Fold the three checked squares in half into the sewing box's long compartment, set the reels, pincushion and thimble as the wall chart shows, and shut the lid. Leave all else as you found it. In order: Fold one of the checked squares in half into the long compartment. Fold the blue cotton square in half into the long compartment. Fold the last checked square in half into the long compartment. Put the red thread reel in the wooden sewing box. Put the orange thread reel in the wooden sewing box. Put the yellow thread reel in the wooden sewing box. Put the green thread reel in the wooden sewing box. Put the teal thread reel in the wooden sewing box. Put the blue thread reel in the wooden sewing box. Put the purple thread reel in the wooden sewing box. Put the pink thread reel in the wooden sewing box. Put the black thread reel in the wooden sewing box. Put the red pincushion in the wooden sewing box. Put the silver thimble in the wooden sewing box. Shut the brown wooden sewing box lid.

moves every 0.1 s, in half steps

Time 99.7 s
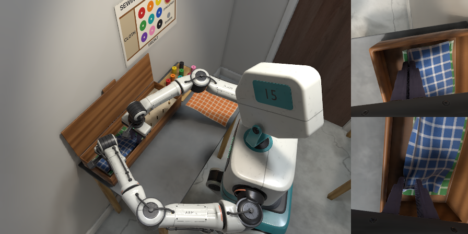C555 R456766406488599509418485555024e528698439 L431769371487599509418484555002e482705303

R502476504
R504478508
R508482513
R511486515
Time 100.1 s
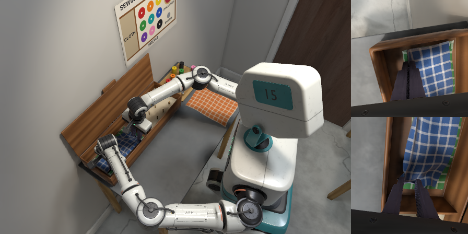C555 R457761408487599509418484555024e529695441 L431769371487599509418484555002e482705303

R511492515
R508494513
hold
hold
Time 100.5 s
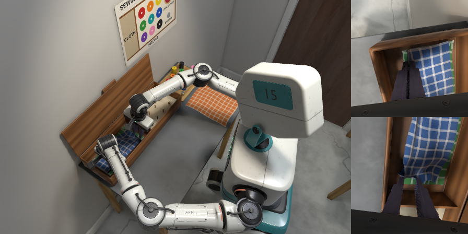C555 R458760410487599509418484555024e531694444 L431769371487599509418484555002e482705303

hold
R500492500
R501482503
R500470507
R503464514
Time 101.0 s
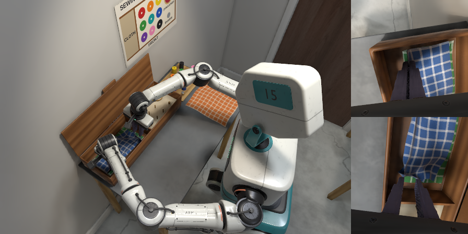C555 R458756411488599509418485555024e531692444 L431769371487599509418484555002e482705303

R512472528
R521484541
R524494546
R527500545
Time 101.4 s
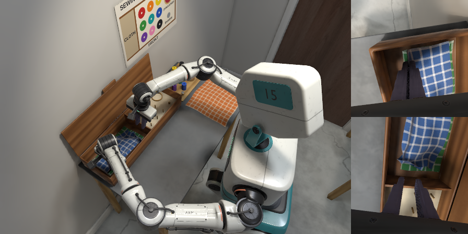C555 R462752419487599509418484555024e535690452 L431769371487599509418484555002e482705303

R527502542500500500500
R525502539
R519502532
R515502527
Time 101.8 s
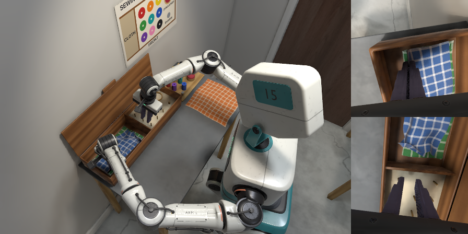C555 R468752428487599509418484555024e541690461 L431769371487599509418484555002e483705303

R513502521
R510500514
R504500505
R501500503
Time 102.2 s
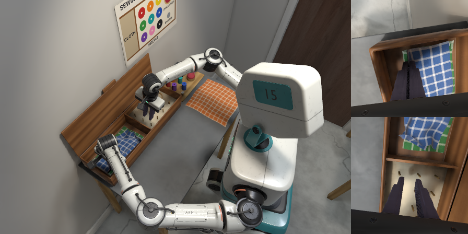C555 R470752431487599509418484555024e543690464 L431769371487599509418484555002e483705303

hold
hold
R496500492
R491500482498500499500
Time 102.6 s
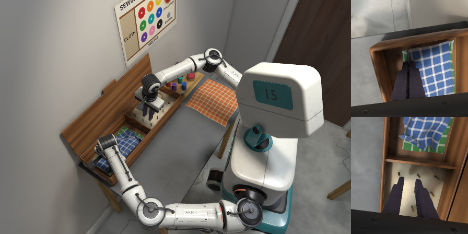C555 R469753430487599509418485555024e542690463 L431769371487599509418484555002e482705303

R486500471498500496500
R482500463498500496500
R476502457496500495500
R474502453496500495500
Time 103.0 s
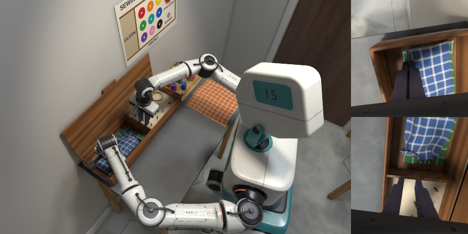C555 R465753421491599506418489556024e537691455 L431769371487599509418484555002e483705303

R473500450496500495500
R474500453498500496500
R474506453498500496500
R474512453497500498500
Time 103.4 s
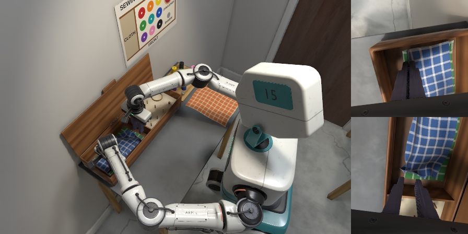C555 R459754410495600504417494556024e530693442 L431769371487599509418484555002e483705303

R478518458498498499500
R482520466498500499500
R485522473
R487520479
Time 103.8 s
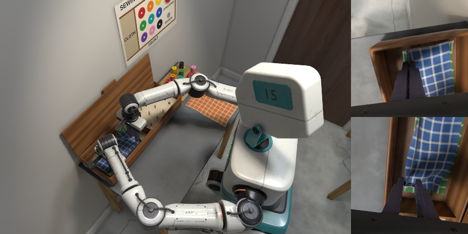C555 R455758403496600503417495556024e526697432 L431769371487599509418484555002e483705303

R492516487
R494512491
hold
hold
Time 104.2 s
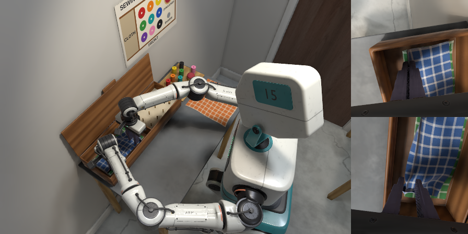C555 R454760401496600503417495556024e526698429 L431769371487599509418484555002e483705303

hold
hold
hold
R500504500500500500506
R501510498
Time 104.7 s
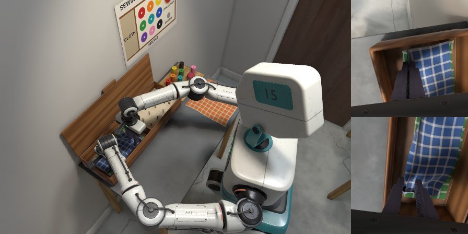C555 R454760402496600503417495556024e526698429 L431769371487599509418484555002e482705303

R501516498
R501518498499500497500
R501522498
R501524498
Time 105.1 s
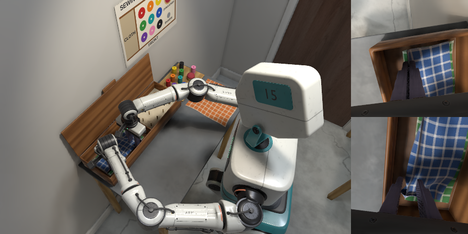C555 R454765401497600503417496556030e525701429 L431769371487599509418484555002e483705303

R500522500
R500518500
R500516500
R500516500
